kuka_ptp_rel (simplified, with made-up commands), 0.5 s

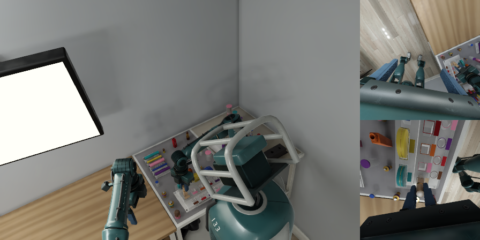R joints 28 78 -49 119 70 -78 158, 337 -357 95, 0 1 -100, -88 48 0, 18. L joints 109 7 -85 84 108 -99 80, 415 -38 385, 0 0 -100, 0 -100 0, 110. Torso joints 462. Base. Camera 40 520 1253, 23 -75 -62, -97 -19 -13

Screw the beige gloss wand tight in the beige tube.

R: PTP_REL {A1 0.14, A2 0.12, A3 -0.27, A4 0.18, A5 -0.16, A6 0.07, A7 -6.89}
R: GRIP(14.6)
L: PTP_REL {A1 0.02, A2 0.00, A3 0.01, A4 0.04, A5 0.01, A6 0.00, A7 0.05}
